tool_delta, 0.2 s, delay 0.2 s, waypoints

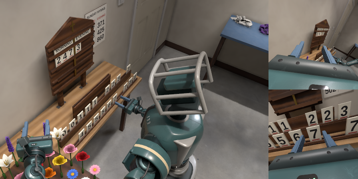R 52 1157 1118, -88 0 48, 48 0 88, 62. L -267 734 545, -23 3 97, 97 0 23, 62. Base. Camera 1212, 9 68 73, 99 -13 0

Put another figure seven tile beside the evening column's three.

R499502515500500500500 L500500500 B500500500
